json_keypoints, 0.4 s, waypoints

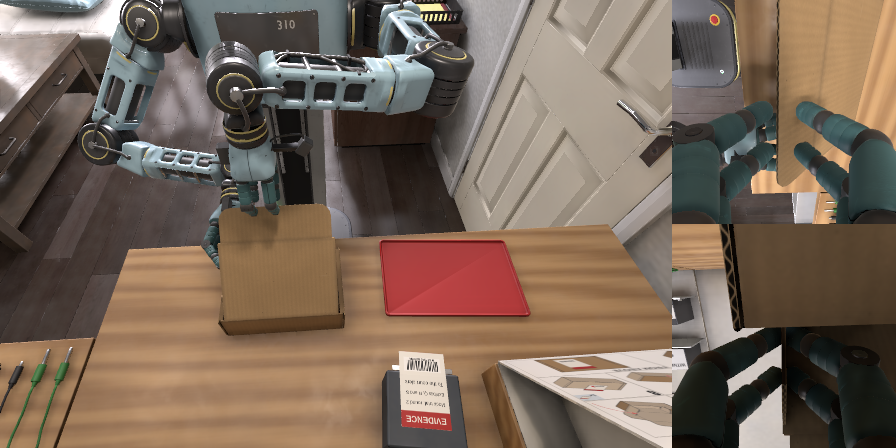R 488 -101 911, 99 -2 -14, 2 100 3, 0, tips 19 -7 130, 19 7 130, -19 6 130, -19 -7 130. L 439 -13 1033, 4 1 -100, 100 2 4, 16, tips 18 16 131, 19 -16 131, -19 -16 131, -19 16 131. Base. Camera 836 86 1478, -61 4 -79, 6 100 0
{"right": {"points": [369.4, -98.6, 927.4, 488.0, -110.6, 910.3, 488.4, -90.6, 910.9], "thumb": [18.7, -6.8, 130.2], "index": [18.6, 6.7, 130.4], "middle": [-18.6, 6.4, 130.3], "ring": [-18.6, -7.3, 130.0]}, "left": {"points": [433.6, -13.9, 1153.0, 456.6, -12.7, 1033.9, 420.6, -13.3, 1032.4], "thumb": [18.4, 16.3, 131.1], "index": [18.6, -15.9, 130.8], "middle": [-18.6, -15.8, 130.8], "ring": [-18.6, 16.2, 131.0]}, "base": [0.0, 0.0, 0.000]}

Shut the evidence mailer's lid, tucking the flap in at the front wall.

{"right": {"points": [369.6, -98.3, 926.9, 488.2, -110.3, 909.9, 488.7, -90.3, 910.5], "thumb": [18.7, 4.2, 125.2], "index": [18.6, -11.3, 120.4], "middle": [-18.6, -10.2, 121.1], "ring": [-18.6, 8.3, 121.7]}, "left": {"points": [365.1, -23.9, 1101.8, 431.3, -23.7, 1000.1, 398.7, -23.7, 985.2], "thumb": [18.4, 17.0, 131.1], "index": [18.6, -16.3, 130.8], "middle": [-18.6, -16.0, 130.7], "ring": [-18.6, 16.0, 130.6]}, "base": [0.1, 0.0, 0.000]}
